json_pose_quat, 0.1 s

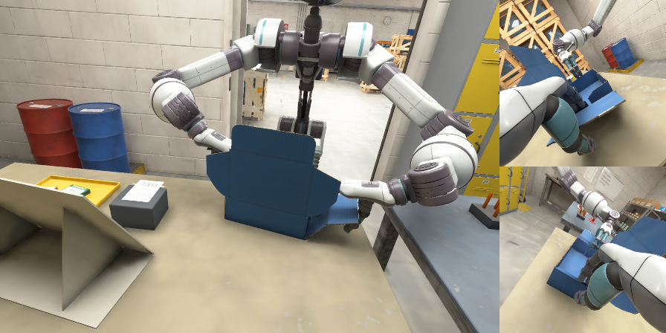R 705 -140 96, -1 16 -99, 3 99 16, 24, tips 21 36 154, 30 78 154, 6 83 156. L 744 180 59, -1 -37 -93, 4 93 -37, 75, tips 22 -8 153, 30 -104 155, 6 -104 154. Base. Camera 1394 99 498, -87 -23 -44, -28 96 6
{"right": {"position": [0.705, -0.140, 0.096], "rotation": [0.005, -0.016, -0.997, -0.079], "gripper": 0.024, "thumb": [0.021, 0.036, 0.154], "index": [0.030, 0.078, 0.154], "middle": [0.006, 0.083, 0.156]}, "left": {"position": [0.744, 0.180, 0.059], "rotation": [0.000, -0.021, -0.982, 0.186], "gripper": 0.075, "thumb": [0.022, -0.008, 0.153], "index": [0.030, -0.104, 0.155], "middle": [0.006, -0.104, 0.154]}, "base": [0.000, 0.000, 0.000]}

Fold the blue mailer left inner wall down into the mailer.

{"right": {"position": [0.705, -0.141, 0.080], "rotation": [0.003, -0.018, -0.998, -0.067], "gripper": 0.026, "index": [0.030, 0.090, 0.157], "middle": [0.006, 0.074, 0.152]}, "left": {"position": [0.746, 0.189, 0.068], "rotation": [0.000, -0.021, -0.985, 0.173], "gripper": 0.083, "thumb": [0.021, -0.004, 0.153], "index": [0.030, -0.107, 0.155], "middle": [0.006, -0.107, 0.154]}}
